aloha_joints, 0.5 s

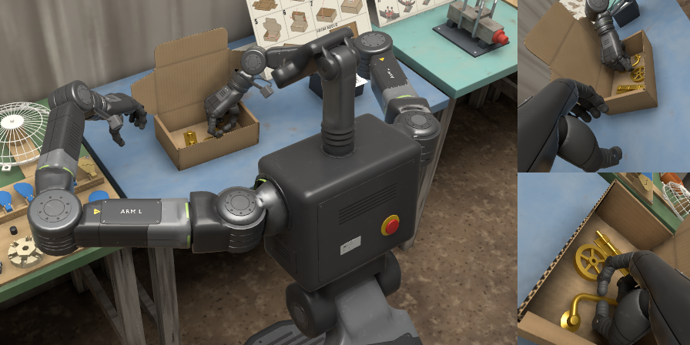R joints 99 28 -99 81 116 -50 -44, 549 -28 6, 0 1 -100, 7 100 1, 0, tips 17 35 107, 25 54 107, 6 45 63, -10 43 56, -22 42 51. L joints 108 66 -88 98 125 -61 -43, 513 242 153, 7 -17 -98, -35 92 -18, 50, tips 15 -14 124, 21 -79 125, 4 -80 126, -12 -79 122, -27 -82 109. Torso joints 173. Base. Camera -655 684 1211, 59 -41 -69, -55 -84 3
[1.881, 1.157, -1.539, 1.703, 2.175, -1.067, -0.756, 0.52, 0.015, -0.014, 0.124, 0.021, -0.079, 0.125, 0.004, -0.080, 0.126, -0.012, -0.079, 0.122, -0.027, -0.082, 0.109, 1.731, 0.494, -1.736, 1.414, 2.029, -0.877, -0.773, 0.00, 0.017, 0.035, 0.107, 0.025, 0.054, 0.107, 0.006, 0.045, 0.063, -0.010, 0.043, 0.056, -0.022, 0.042, 0.051, 0.173, 0.000, 0.000, 0.000]

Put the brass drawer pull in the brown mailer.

[1.882, 1.157, -1.539, 1.704, 2.174, -1.067, -0.755, 0.52, 0.015, -0.014, 0.124, 0.021, -0.079, 0.126, 0.004, -0.080, 0.126, -0.012, -0.080, 0.122, -0.027, -0.082, 0.109, 1.735, 0.493, -1.744, 1.422, 2.018, -0.873, -0.762, 0.10, 0.017, 0.030, 0.107, 0.017, 0.068, 0.108, 0.006, 0.043, 0.072, -0.010, 0.040, 0.062, -0.021, 0.039, 0.057, 0.173, 0.000, 0.000, 0.000]
